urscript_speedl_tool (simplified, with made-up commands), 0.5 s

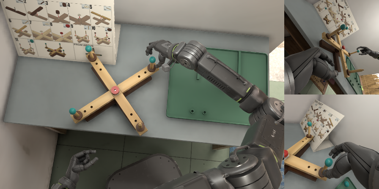R 39 957 378, -31 94 -16, -48 -1 88, 44, tips 13 11 105, 20 68 106, 6 67 105, -8 34 54, -18 33 50. L -175 1023 34, 91 -1 41, 37 -41 -83, 8, tips 12 -25 105, 13 -54 106, 6 -37 62, -8 -33 55, -18 -33 50. Base. Camera 1130, 0 97 25, 100 0 0

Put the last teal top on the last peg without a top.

right: speedl(in_tool([-0.068, 0.014, -0.036, -0.25, -0.03, 0.33]), a=5)
right: rq_move(116)
right: set_thumb([0.000, 0.000, 0.000])
right: set_index([0.000, 0.000, 0.000])
right: set_middle([0.000, 0.000, 0.000])
right: set_ring([0.000, 0.000, 0.003])
right: set_little([0.000, 0.000, 0.000])
left: speedl(in_tool([0.000, 0.000, 0.000, 0.00, 0.00, 0.00]), a=5)
left: rq_move(230)
left: set_thumb([0.000, 0.000, 0.000])
left: set_index([0.000, 0.000, 0.000])
left: set_middle([0.000, 0.000, 0.000])
left: set_ring([0.000, 0.000, 0.000])
left: set_little([0.000, 0.000, 0.000])
set_base([0.000, 0.000, 0.000])
